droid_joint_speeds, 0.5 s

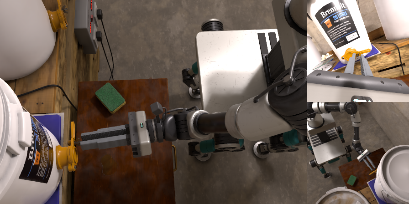R joints -62 77 -28 101 46 -68 -130, 637 295 235, 99 12 0, 10 -83 -55, 20. Torso joints 286. Camera 467 461 1009, -1 -33 -95, -100 4 0

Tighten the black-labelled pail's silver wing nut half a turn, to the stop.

[0.02, 0.01, -0.01, -0.03, -0.01, 0.02, 0.00, 0.84, 0.000]
